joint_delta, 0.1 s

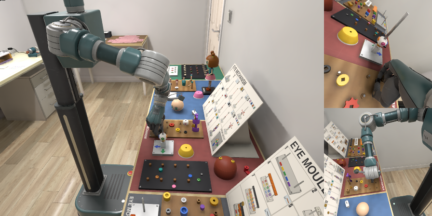R joints 78 16 -126 97 -99 89 16, 376 -94 -4, 0 0 -100, -31 -95 0, 3, tips 18 33 106, 18 60 107, 6 43 66, -10 41 58, -21 40 53. Torso joints 754. Base. Camera 473 -872 615, -8 85 -52, 100 8 -4

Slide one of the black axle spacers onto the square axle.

R499500500499499498499497t500504498i500494498m500501498r500501498l500501499 B500500500
